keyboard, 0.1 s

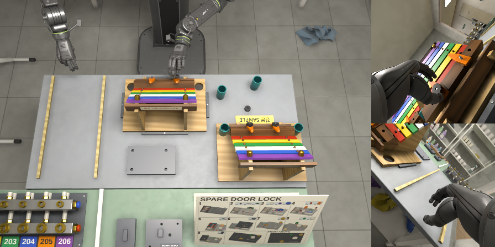R -455 1156 675, 0 100 -10, 20 -10 -97, 30, tips 13 18 104, 20 61 105, 5 61 106, -8 34 56, -18 33 50. L -38 1145 624, -2 64 -76, 32 73 61, 38, tips 12 -14 105, 20 -64 105, 6 -64 105, -8 -34 56, -18 -33 50. Base. Camera 1246, 0 94 34, 100 0 0

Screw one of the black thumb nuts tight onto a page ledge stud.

R> x1 L> s1 q7 j8
